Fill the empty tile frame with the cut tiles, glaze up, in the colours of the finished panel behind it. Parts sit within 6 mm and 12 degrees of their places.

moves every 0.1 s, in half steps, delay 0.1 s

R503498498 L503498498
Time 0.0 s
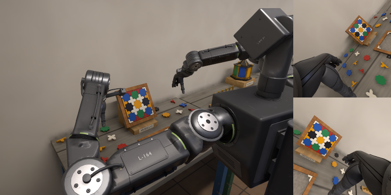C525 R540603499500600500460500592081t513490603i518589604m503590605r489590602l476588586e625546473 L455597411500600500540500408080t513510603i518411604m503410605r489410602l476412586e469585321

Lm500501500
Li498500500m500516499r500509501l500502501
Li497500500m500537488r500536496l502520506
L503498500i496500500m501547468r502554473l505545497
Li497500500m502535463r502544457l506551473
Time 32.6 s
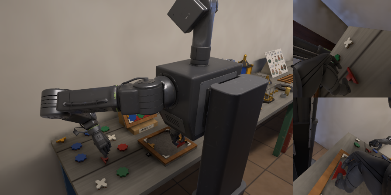C525 R537663455514598484422501438006t515525591i515550592m505538553r491535547l482535542e605594521 L446665439516598513441500581017t514481590i514440591m505463562r492466555l482468550e423576397

R462508466
R480510480
R493508490
R499506496
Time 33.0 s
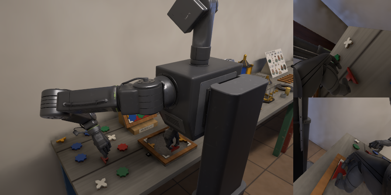C525 R530664449513598483420500440006t515525591i515550592m505538553r491535547l482535542e596602520 L446665439517598513441500581017t514481590i514440591m505463562r492466555l482468550e423576397

hold
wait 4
L504498499
R503500500 L506498501
hold
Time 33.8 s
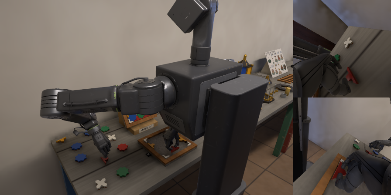C525 R530665449512598483420500440006t515525591i515550592m505538553r491535547l482535542e596602519 L446665439517598513441500581017t514481590i514440591m505463562r492466555l482468550e423576397

hold
hold
hold
R502512499 L507516502
R501524502497498500500 L512534506500502500500
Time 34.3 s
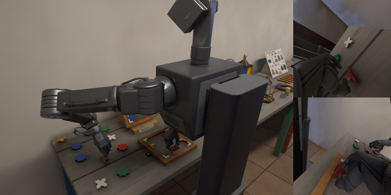C525 R530665449512598483420500440006t515525591i515550592m505538553r491535547l482535542e596602519 L446665439517598513441500581017t514481590i514440591m505463562r492466555l482468550e423576397

R500530503 L513542508
R500528503 L511540504
R500522500 L507532502500500500500
R502516499 L504522499
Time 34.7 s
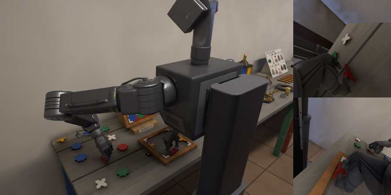C525 R530669449513598482421499439006t515525591i515550592m505538553r491535547l482535542e595603519 L448671440517598512442500581017t514481590i514440591m505463562r492466555l482468550e424580400

L502512499
R502504499
hold
hold
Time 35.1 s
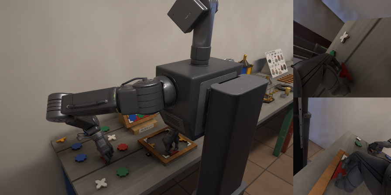C525 R530671449513598482421499439006t515525591i515550592m505538553r491535547l482535542e595604518 L448675440517598512442500581017t514481590i514440591m505463562r492466555l482468550e424582401

Rt500505498i501494497r500501500 Lt500497500i500503500
Rt500502499i500498499 Lt500495500i500505500
Rt500499500i500501500r500499500 Li501505500
Rt500498500r500499500 Li501505500
